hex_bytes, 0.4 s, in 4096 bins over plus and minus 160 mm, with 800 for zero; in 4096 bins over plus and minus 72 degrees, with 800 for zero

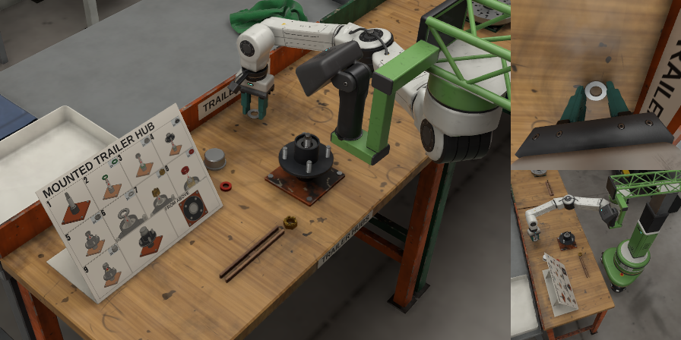R 3 1251 1606, 0 100 1, -89 -1 46, 39. Base. Camera 1280, 0 68 74, 100 0 0

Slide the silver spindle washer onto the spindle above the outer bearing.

A3D4EC4FC7FA8006C2A45800800800
